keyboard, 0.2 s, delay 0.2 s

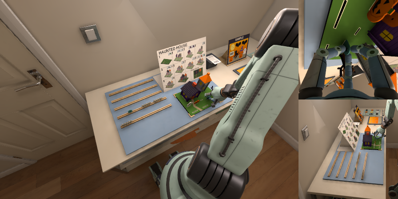R 427 656 486, -8 88 47, -41 -46 79, 15, tips 0 -16 146, 13 8 146, -13 8 146. Base. Camera 709, 0 82 57, 100 0 0

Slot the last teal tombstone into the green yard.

> d1 r14 s6 z7 thumb 0 1 1
